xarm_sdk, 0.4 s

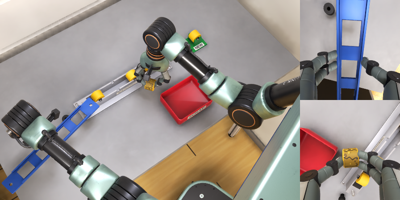R 507 -153 111, -1 11 -99, 95 32 3, 23, tips 0 -18 144, 12 21 146, -12 21 146. L 619 210 115, 0 -5 -100, -100 5 0, 41, tips 0 28 144, 12 -30 146, -12 -30 146. Base. Camera 205 308 1127, 24 -36 -90, -80 -60 3
right.set_servo_cartesian([507.2, -153.2, 110.9, 178.2, -6.1, 108.9])
right.set_gripper_position(154)
right.move_thumb(0.0, -18.5, 143.6)
right.move_index(11.5, 21.4, 146.2)
right.move_middle(-11.5, 21.5, 146.1)
left.set_servo_cartesian([618.6, 210.4, 114.9, -179.9, -3.1, -93.0])
left.set_gripper_position(276)
left.move_thumb(0.0, 28.4, 144.2)
left.move_index(11.5, -29.6, 146.3)
left.move_middle(-11.5, -29.7, 145.9)
base.move(0.0, 0.0, 0.0)

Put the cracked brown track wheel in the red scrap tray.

right.set_servo_cartesian([417.6, -200.5, 106.4, 174.0, -2.9, 145.5])
right.set_gripper_position(55)
right.move_thumb(0.0, 19.2, 119.0)
right.move_index(11.5, -12.8, 129.1)
right.move_middle(-11.5, -12.7, 129.1)
left.set_servo_cartesian([618.7, 210.4, 115.6, -179.9, -3.1, -93.0])
left.set_gripper_position(175)
left.move_thumb(0.0, -10.7, 125.2)
left.move_index(11.5, 5.3, 132.3)
left.move_middle(-11.5, 5.5, 132.2)
base.move(-0.1, 0.0, 0.0)
